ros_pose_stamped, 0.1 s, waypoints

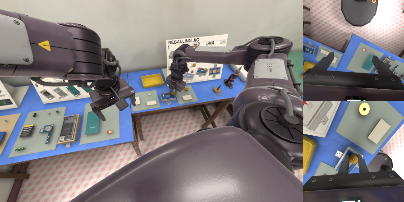R 457 -413 52, 0 0 -100, -96 -29 0, 23. L 372 -53 279, 0 0 -100, 0 100 0, 110. Camera 117 -41 665, 48 -29 -82, -52 -85 0
right_pose: {position: {x: 0.4571, y: -0.4133, z: 0.0518}, orientation: {x: -0.802, y: 0.597, z: 0.001, w: 0.000}}
right_gripper: {position: 0.0234}
left_pose: {position: {x: 0.3722, y: -0.0532, z: 0.2789}, orientation: {x: 0.000, y: -1.000, z: -0.001, w: 0.001}}
left_gripper: {position: 0.1100}

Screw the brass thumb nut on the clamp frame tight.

right_pose: {position: {x: 0.4562, y: -0.4127, z: 0.0521}, orientation: {x: -0.538, y: 0.843, z: 0.001, w: -0.001}}
right_gripper: {position: 0.0144}
left_pose: {position: {x: 0.3718, y: -0.0528, z: 0.2782}, orientation: {x: 0.000, y: -1.000, z: 0.000, w: 0.001}}
